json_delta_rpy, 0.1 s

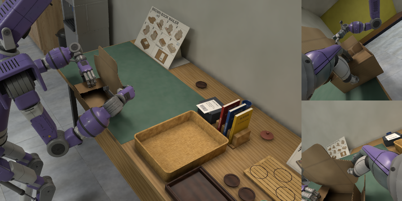R 539 -159 971, 20 89 -42, 98 -16 14, 0, tips 16 38 124, 22 53 126, 5 52 125, -12 50 122. L 470 107 867, -1 -42 -91, 4 91 -42, 61, tips 15 -10 124, 21 -85 125, 4 -86 125, -12 -85 122. Base. Camera -107 -1296 1894, 47 64 -60, 82 -57 4

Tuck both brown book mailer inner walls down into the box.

{"right": {"position": {"x": -1.2, "y": -6.5, "z": 3.7}, "grip": 0.03, "index": {"index_x": 0.1, "index_y": 0.9, "index_z": 0.2}, "middle": {"middle_x": 0.0, "middle_y": 1.4, "middle_z": 0.2}, "ring": {"ring_x": -0.1, "ring_y": 0.9, "ring_z": 0.2}}, "left": {"grip": 0.61}}
